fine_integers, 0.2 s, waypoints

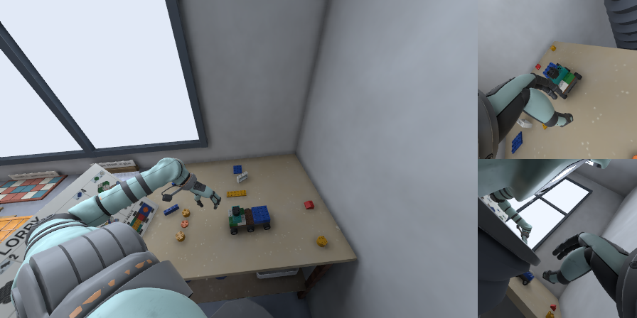R 197 -101 157, 29 82 -50, 17 47 87, 35, tips 13 16 104, 18 63 106, 4 64 105. L 292 407 101, 0 -1 -100, -59 81 -1, 42, tips 13 -12 104, 20 -66 106, 5 -66 105. Base. Head 40 35. Camera 102 58 622, 58 53 -63, 64 -77 -5
19684,-10120,15684,4369,25467,14684,3499,1257,1567,10444,1765,6295,10558,366,6357,10506,29176,40726,10111,9692,-29860,216,4164,1271,-1207,10417,2043,-6646,10560,477,-6616,10477,0,0,0,6977,6116

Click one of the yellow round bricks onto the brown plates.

19715,-10134,15662,4386,25477,14685,3489,1269,1545,10445,1762,6310,10561,369,6359,10502,26903,44895,8132,8366,-30204,72,4152,1285,-1216,10419,2039,-6670,10557,476,-6601,10475,-3,2,-1,6972,6116
